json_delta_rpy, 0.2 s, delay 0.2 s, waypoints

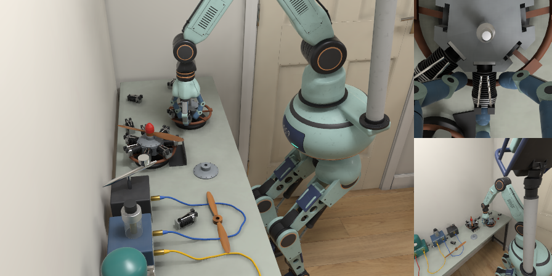R 404 -94 860, -1 0 -100, -58 82 0, 41, tips 0 -29 146, 25 15 146, -24 14 146. Base. Camera 762 1075 1618, -28 -77 -57, -94 35 0

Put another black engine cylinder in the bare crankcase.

{"arm": {"position": {"x": -3.5, "y": -9.4, "z": 70.0}, "rotation": {"roll": 0.1, "pitch": 0.2, "yaw": -0.3}, "thumb": {"thumb_x": 0.0, "thumb_y": -0.8, "thumb_z": 0.0}, "index": {"index_x": -0.1, "index_y": -0.1, "index_z": 0.0}, "middle": {"middle_x": 0.2, "middle_y": -0.4, "middle_z": -0.1}}, "base": {"forward": 0.1, "left": -0.5, "turn_left": 0.0}}
